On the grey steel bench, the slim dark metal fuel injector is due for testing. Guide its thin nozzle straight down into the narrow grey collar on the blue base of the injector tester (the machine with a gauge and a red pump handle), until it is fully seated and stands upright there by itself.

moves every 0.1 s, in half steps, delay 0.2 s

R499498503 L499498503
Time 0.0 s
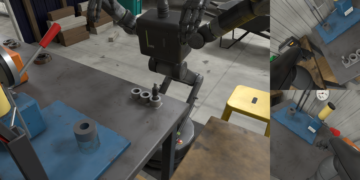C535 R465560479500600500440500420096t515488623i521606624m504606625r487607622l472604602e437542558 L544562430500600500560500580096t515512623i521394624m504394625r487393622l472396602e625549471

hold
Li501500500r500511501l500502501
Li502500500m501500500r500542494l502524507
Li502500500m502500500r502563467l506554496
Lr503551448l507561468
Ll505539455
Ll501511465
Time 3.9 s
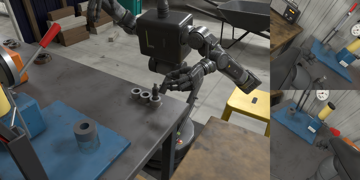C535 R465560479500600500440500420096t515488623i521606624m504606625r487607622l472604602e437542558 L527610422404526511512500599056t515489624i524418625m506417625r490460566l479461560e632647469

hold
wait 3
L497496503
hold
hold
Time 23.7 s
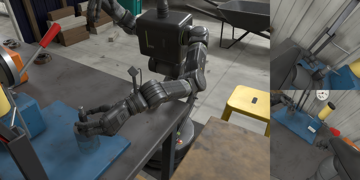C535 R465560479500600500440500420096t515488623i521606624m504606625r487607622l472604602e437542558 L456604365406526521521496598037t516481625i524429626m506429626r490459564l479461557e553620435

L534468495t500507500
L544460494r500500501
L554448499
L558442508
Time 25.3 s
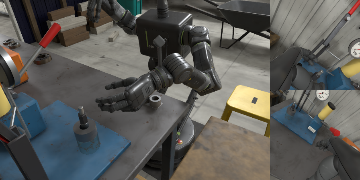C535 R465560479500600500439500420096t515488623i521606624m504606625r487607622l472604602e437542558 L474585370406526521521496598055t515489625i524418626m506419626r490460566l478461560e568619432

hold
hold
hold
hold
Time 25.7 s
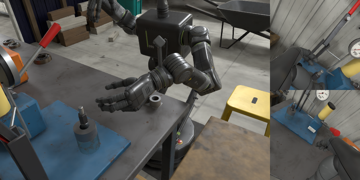C535 R465560479500600500440500420096t515488623i521606624m504606625r487607622l472604602e437542558 L474585370406526521521496598055t515489625i524418626m506419626r490460566l478461560e568619432

done
